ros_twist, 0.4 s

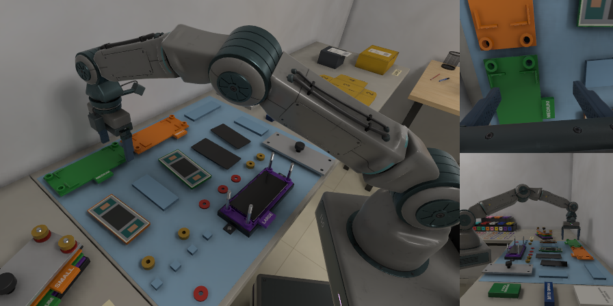R 715 -192 66, -1 0 -100, -83 56 1, 100. Base. Camera 412 360 543, 0 -77 -63, -99 -7 9

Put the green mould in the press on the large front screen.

twist: {linear: {x: 0.078, y: -0.017, z: 0.001}, angular: {x: 0.00, y: 0.00, z: 0.00}}
gripper: {position: 0.100}
cmd_vel: {linear: {x: 0.000, y: 0.000}, angular: {z: 0.000}}
